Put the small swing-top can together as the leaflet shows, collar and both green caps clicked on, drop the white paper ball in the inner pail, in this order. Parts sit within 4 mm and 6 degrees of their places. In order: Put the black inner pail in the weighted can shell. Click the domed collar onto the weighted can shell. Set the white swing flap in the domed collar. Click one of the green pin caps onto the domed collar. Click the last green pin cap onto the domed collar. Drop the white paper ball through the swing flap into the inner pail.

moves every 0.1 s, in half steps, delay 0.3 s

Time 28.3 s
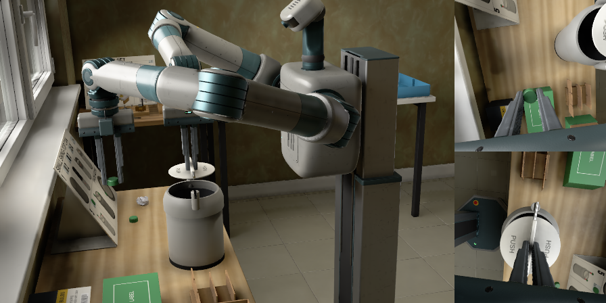C517 R470632628500600500401500485008e453548710 L425627592500600500598500521027e495563546

R503538503
R503552503
R501550504
R501540502
R501532502
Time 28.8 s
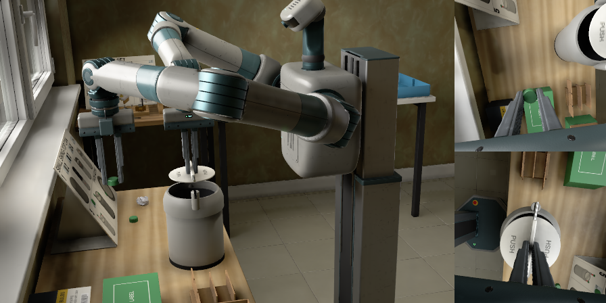C517 R470636628500600500401500485008e452549710 L425627593500600500598500521027e495563546

R503530503 L503496503
R503528503
R503518503
R501508502
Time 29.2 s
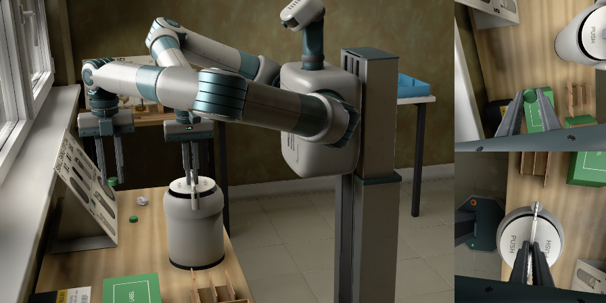C517 R470643628500600500401500485008e450553708 L425627592500600500598500521027e495563546

hold
hold
R503500503500500500540
R503500503500500500540
R503500503500500500532
